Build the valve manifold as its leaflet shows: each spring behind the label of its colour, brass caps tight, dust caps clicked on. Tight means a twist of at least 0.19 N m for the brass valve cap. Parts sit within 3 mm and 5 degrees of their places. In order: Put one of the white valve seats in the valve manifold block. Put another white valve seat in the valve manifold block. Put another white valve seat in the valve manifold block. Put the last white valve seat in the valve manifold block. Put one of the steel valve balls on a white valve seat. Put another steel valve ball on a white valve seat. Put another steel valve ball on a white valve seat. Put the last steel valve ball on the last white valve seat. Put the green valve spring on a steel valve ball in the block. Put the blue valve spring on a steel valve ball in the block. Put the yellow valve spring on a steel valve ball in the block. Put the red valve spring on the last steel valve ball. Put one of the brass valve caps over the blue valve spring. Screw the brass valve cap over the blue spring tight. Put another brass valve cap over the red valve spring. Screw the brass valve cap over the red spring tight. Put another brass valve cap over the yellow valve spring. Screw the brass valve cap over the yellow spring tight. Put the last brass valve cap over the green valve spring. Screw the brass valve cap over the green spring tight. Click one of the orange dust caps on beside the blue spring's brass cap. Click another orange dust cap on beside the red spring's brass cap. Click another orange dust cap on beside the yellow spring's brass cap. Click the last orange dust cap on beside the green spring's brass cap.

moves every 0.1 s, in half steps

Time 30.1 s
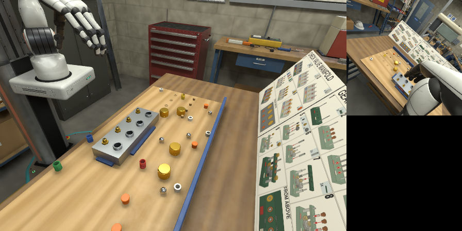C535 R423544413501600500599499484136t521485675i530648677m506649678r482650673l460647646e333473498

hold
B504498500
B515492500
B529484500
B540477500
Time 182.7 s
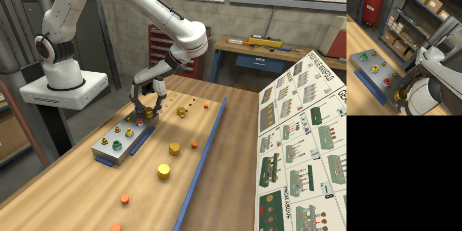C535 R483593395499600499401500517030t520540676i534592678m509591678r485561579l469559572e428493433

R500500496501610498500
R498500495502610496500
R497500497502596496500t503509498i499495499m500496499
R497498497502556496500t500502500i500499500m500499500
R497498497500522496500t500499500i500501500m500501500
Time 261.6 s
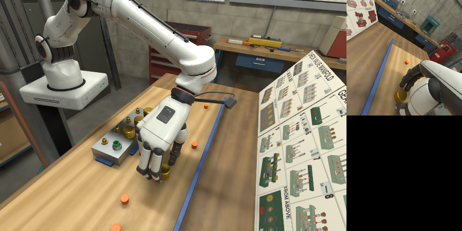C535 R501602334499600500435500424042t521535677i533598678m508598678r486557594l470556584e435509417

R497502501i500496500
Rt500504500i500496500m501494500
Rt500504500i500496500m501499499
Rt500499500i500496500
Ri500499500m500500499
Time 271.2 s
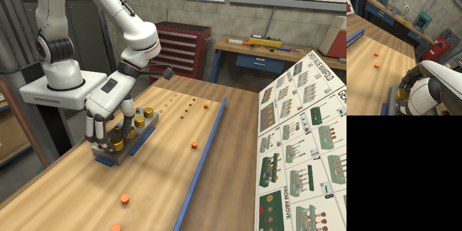C535 R464593351501600499425500433030t521541676i534592677m509593678r486559581l469559573e408480432

R498498499502608501500t502515496r500502498l500501499
R498498499502610501500
R498498499502610501500
R498498499503610499500
R497498501501608498500
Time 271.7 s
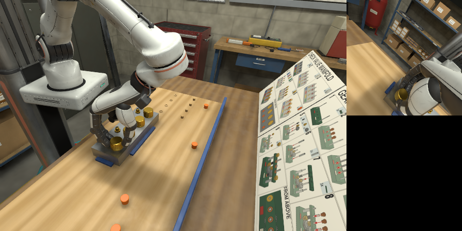C535 R465593350500600499402500519030t521541676i534592677m509593678r486560580l469560572e423499414

R497498501501608498500
R500498500501610498500
R499498502502606496500
R497498501502596496500
R499498502500580496500t501509498i499496499m500495498
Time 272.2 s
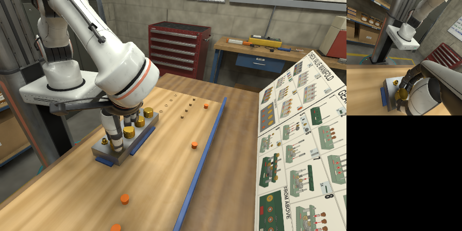C535 R465593350498600500460500592030t521542676i534593677m509593678r486560580l469560572e420508400

R499496502500544496500t500502500i500499500m500499500
R499496502500516496500t500499500i500501500m500501500
R499498502500504496500t500499500i500502500m500502500
Rt500498500i500502500m500502500
Rt500498500i500503500m500503500
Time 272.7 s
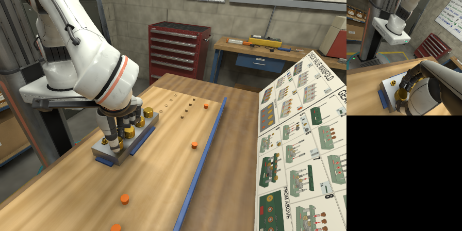C535 R465593350500600500480500598035t522539677i534595678m509595678r486560580l469560572e416506399

R498498504500484500500
R498498504500450500500i500501500
R501498503500420500500t500498500i500499500r500500504l501497503
R500498504501404503500r500498505l500498504
R500498504501394503500r500496506l501497508
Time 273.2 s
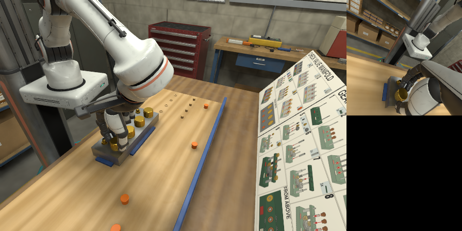C535 R465593350501600500434501576039t521537677i534596678m509597678r486559583l469557575e422507403

R500498504498392504500r500498508l500500505
R498498504498390504500i500501500l501499503
R498496504498390504500r500501505l500500502
R498496504499390502500r500500503l500500502
R498496504499392502500r500500503l500500502
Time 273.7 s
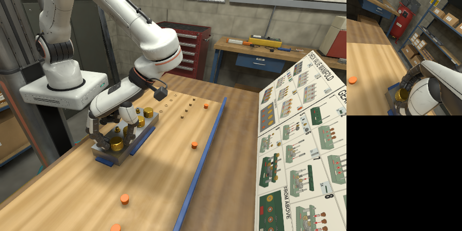C535 R464593350501600501403501474040t521536677i534597678m509597678r486557592l469556582e420492420

R498496504499392502500l501500502
R498496504497392501500
R498496504498396499500l501500502
R496496505498398499500l500499501
R496496505498402499500l500499501
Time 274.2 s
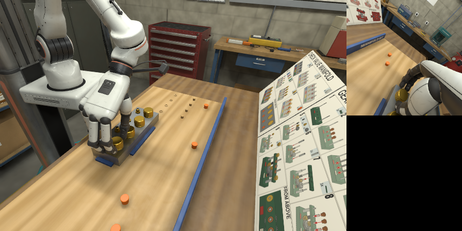C535 R464593350499600501468500405040t521536677i534597678m509597678r486557594l470556584e402477436

R498496506499414497500
R497496503499424497500
R496498500499432497500
R497498501499442497500t500504500i500497500m500495500
R498496499499466497500t500505500i500496500m500494500
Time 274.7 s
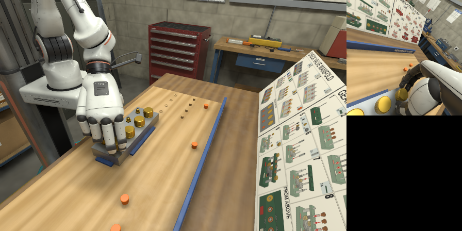C535 R464593350499600500531500405036t522538677i534596678m509595678r486557594l469555584e389472441

R498496499499488497500t500505500m500494500
Rt499500500i500496501m500499500
Ri500496500m500500499
Ri500495500
Rt500506499i499498499m500496499
R499498502500506500500t501511498i499497499m500494499r500500496l501501497
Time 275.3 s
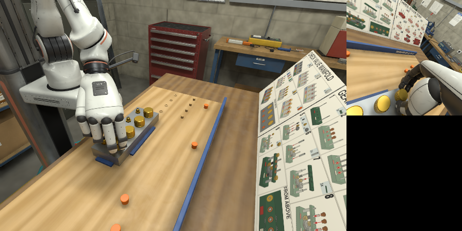C535 R464593350500600500533500406032t521539677i534591678m509593678r486557594l469555584e388472442

R498500504502530501500t501509498i499498499l501501496
R499498502500552500500t501510498i499496499r500500496
R500498500498562499500t501510498i499495499m499493498r500500496l501501496
R500498500499572502500t501512497i499494498r500500496
R500498500501584503500t502514496i499493498m500492497r499500496l501501497
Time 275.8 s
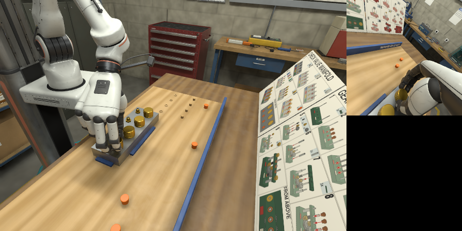C535 R464593350501600500487500401030t521540677i534592678m509592678r486557587l470557578e395474439

R500498500499596502500t501516496m500492497r499501496l500501497
R502498501499602502500r500501496l500501497
R502498501501602503500r500501496l500501497
R500498500502606501500r500501497l500501497
R500498500502606501500
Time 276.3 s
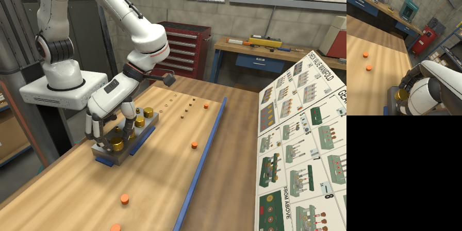C535 R464593351501600499412500452030t521541677i534591678m509592678r486558582l469559574e414486427

R500498500502608501500r499502498
R500498500502610501500
R500498500501608498500
R500498500501608498500t502515496i499493498r500502499
R500498500501608498500
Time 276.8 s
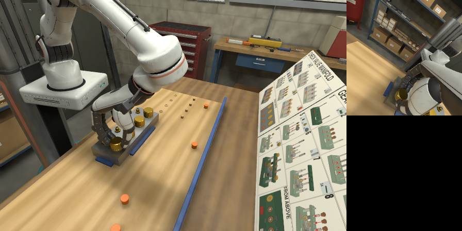C535 R465593350499600499409500540030t521541677i534592678m509592678r486560580l469559573e424504408

R500498500501606498500
R499498502502598496500
R499498502500588496500t501511497i499494498m500493497
R499498502500558496500t500504499i499498499m500498499
R499496502500526496500t499500500i500501500m500501500
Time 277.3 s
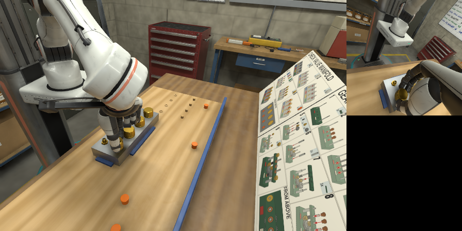C535 R465593350498600500474500597030t522541677i534592678m509592678r486561580l469559573e417507399

R499496502500508496500t500499500i500502500m500502500
Rt500499500i500502500m500502500
Rt500498500i500502500m500503500
R499498502500494500500t500496500i500504500m500504500
R499498502500464500500t500497500i500503500m500504500
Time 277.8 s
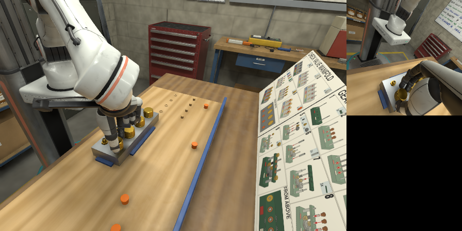C535 R465593350500600500479500598037t522538677i534596678m509596678r486561580l469559573e417506399

R499500502500430500500i500501500m500502500r500498503l501498503
R500500504500408500500r500496505l501496504
R500498504499398502500m500499500r500497509l501498507
R498496504498394504500i499500500r500499506l500499505
R498498504500390504500r500500504
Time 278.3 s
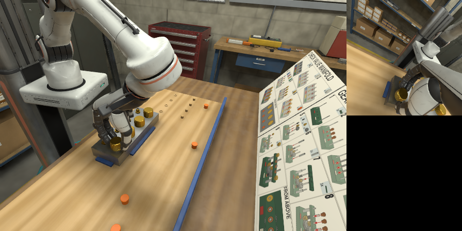C535 R465593350502600500419501559040t522536677i534597678m509598678r486557587l470556578e423504408

R498496504500392504500r500500503l500500502
R498496504499392502500r500500503l501500502
R498496504497390501500r500500503l501500502
R498496504497392501500r500500503l501500503
R498496504499392502500
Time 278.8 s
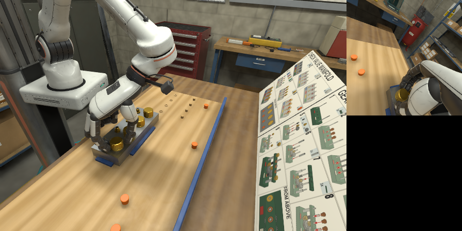C535 R464593350500600501412501453040t522536677i533597678m509597678r486557592l470556583e415486426

R498496504498394499500
R498496504498398499500
R496496505498404499500
R497496503499408497500
R497496503499420497500
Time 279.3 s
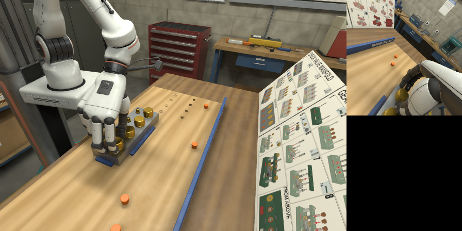C535 R464593350499600501486501401040t522536677i533597678m509597678r486557593l470556584e396475438

R497496503499428497500
R497498503499436497500t500502500i500499500m500498500
R497498501499456497500t500505500i500495500m500495500
R498496499499480497500m500495500
Rt499505500i500495500m500495500
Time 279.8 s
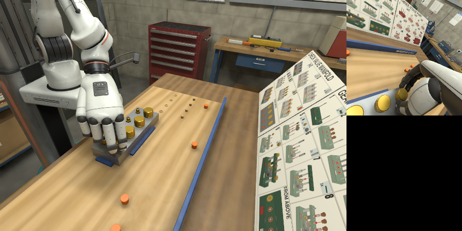C535 R464593350499600500534500406033t522539677i533594678m509594678r486557593l470556584e388472442

Rt499502499i500499499m500499499
Rt500508498i500497499m500497498r500500498l500500499
Rt501513496i499495498m500494497r500500496l500500496
R500498500501502498500t501515496i499494498m500493497r500500496l501500496
R499498502500522500500i499494499r500500496l501501496
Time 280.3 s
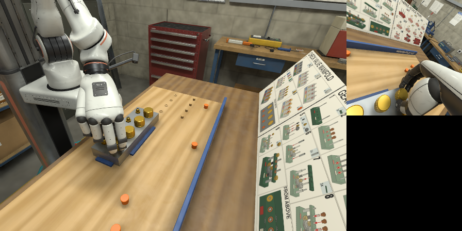C535 R464593350500600500533500406030t522541676i533592677m509593677r486557590l470556581e388472442

R500496500500546500500m499493498r500500496l501501497
R500496500498560499500r500500496l501501497
R500498500499570502500r500501496l500501497
R500498500499582502500m500493498r500501496l500501497
R500498500499592502500
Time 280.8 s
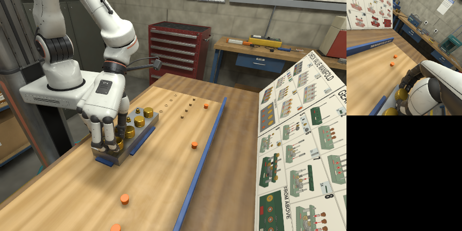C535 R464593350501600500467500406030t522541676i534592678m509592678r486558583l470558575e397475438

R500498500499598502500r499501496l500501497
R500498500501600503500
R500498500502606501500
R500498500502608501500i499494498r500502499l500501499
R500498500502610501500
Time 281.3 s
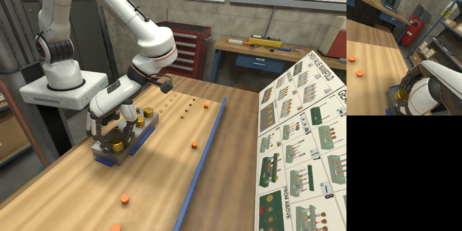C535 R464593351500600499403500474030t521541676i534592678m509592678r486560580l469559573e417488424

R500498500502608501500
R498498499503610499500
R498498499501608498500
R500498500501610498500
R499498502502608496500
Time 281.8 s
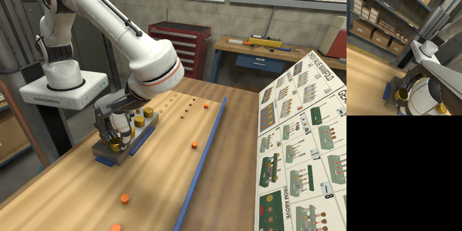C535 R465593350498600499427499569030t521541676i534592678m509593678r486560580l469560572e424506406

R497496501502600496500
R497496501500596496500t502513497r499501499
R499496502500570496500t501506499i500497500m500497499
R499496502500534496500t500499500i500501500m500501500r500499500
R499496502500510496500r501499500
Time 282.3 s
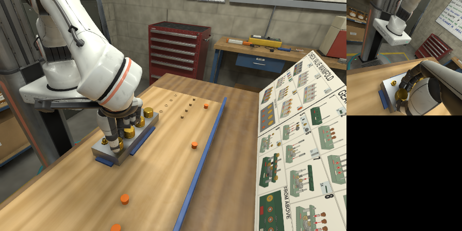C535 R465593350499600500480500598032t522540676i534593678m509593678r486560580l469560572e417507399

R501496503500504496500t500499500i500502500m500502500
Rt500498500i500502500m500502500
R499498502500498500500i500502500m500503500
R499500502500474500500i500502500
R499500502500438500500i500501500
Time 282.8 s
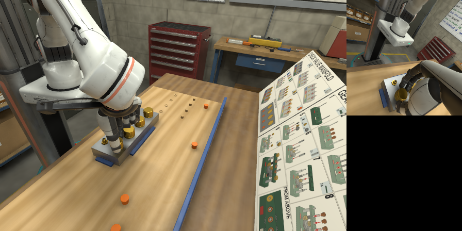C535 R465593350500600500468500595038t521538676i534596678m509597678r487560580l469560572e417507399

R500498504500414500500t500499500r500498503l501498504
R500498504499400502500r499498509l500498504
R498498504498394504500t500499500r499498507l501497508
R498498504500390504500t500499500l500499505
R498496504500392504500r500500503l500500504
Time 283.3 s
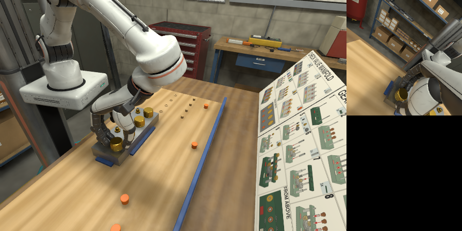C535 R465593350501600501404501529039t521537676i534597678m509597678r486557588l469557580e424502410

R498496504499390502500r500500503l500500502
R498496504499390502500r500500503l501500502
R498496504497392501500r500500503l501500502
R498496504497392501500r500500503l501500502
R497496503497394501500r500500503l500499502
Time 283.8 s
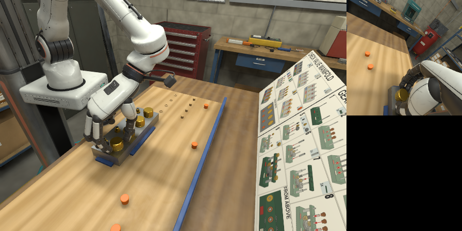C535 R464594350500600501419501441039t521536676i534597678m509597678r486557592l470557583e413484428

R498496504498396499500
R498496504501402498500l501499501
R497496503499406497500
R497498503499416497500
R496498505499426497500
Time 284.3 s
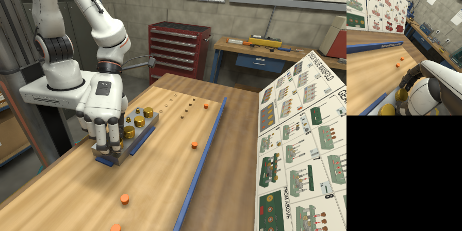C535 R464594350499600501496501400039t521536676i534597678m509597678r486557594l470555585e394474439

R497498503499432497500
R496496500499448497500t500504500i500495500m500495500
R498494499499474497500
R498496499499492497500t500504500i500495500m500495500
Rt500499500i500499500m500499500
